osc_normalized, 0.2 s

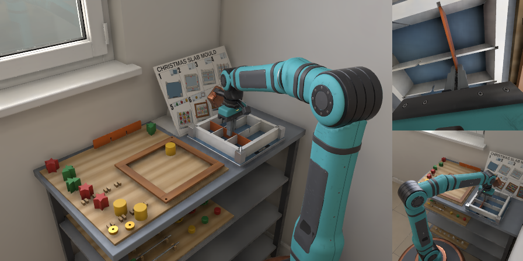R 428 -402 49, 0 0 -100, 41 91 1, 3. Camera 114 743 753, 32 -80 -51, -93 -38 1

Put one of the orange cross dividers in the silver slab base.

[0.000, 0.000, 0.006, 0.000, 0.000, 0.000, 0.71]
